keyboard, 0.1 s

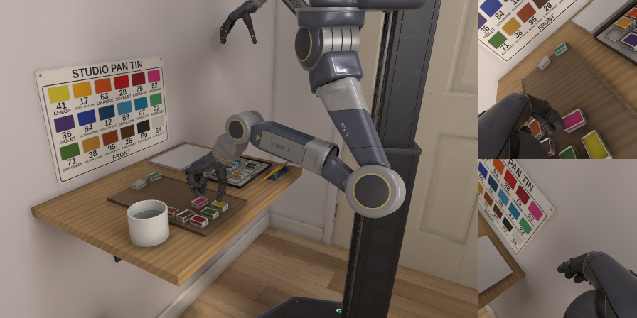R 0 86 1370, 0 100 0, -98 0 18, 96, tips 15 -12 123, 21 106 124, 4 106 125, -13 107 122, -28 104 102. L -77 432 828, -1 100 1, 85 2 -53, 44, tips 15 -17 124, 23 -76 126, 6 -77 125, -10 -40 66, -21 -40 59. Base. Camera 495, 0 37 93, 100 0 0

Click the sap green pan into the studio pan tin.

L> d1 f3 s5
